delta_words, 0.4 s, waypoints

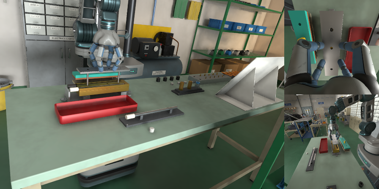R -130 259 861, 0 100 0, -21 0 -98, 67, tips 0 -43 156, 42 0 157, 0 42 157, -44 0 156. Base. Camera 404, 6 40 92, 99 -14 0

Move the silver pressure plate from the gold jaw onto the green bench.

R right 55 up 28 away 7 tipaway 0 close 15t500528490i459500481m500459481r542500481 B500500500
